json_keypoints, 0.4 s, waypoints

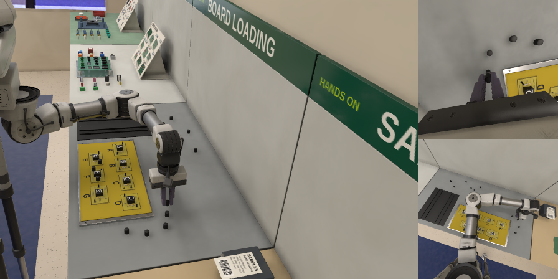R 667 -264 927, 1 0 -100, -100 2 -1, 13. Base. Camera 410 -1251 1729, 32 82 -48, 95 -32 9
{"arm": {"points": [665.1, -263.7, 1047.3, 683.5, -264.2, 927.5, 650.1, -263.6, 927.0]}, "base": [0.0, 0.0, 0.000]}

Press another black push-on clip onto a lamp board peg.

{"arm": {"points": [594.5, -205.9, 1041.1, 604.8, -206.4, 921.2, 584.8, -205.9, 921.1]}, "base": [0.0, 0.2, 0.000]}
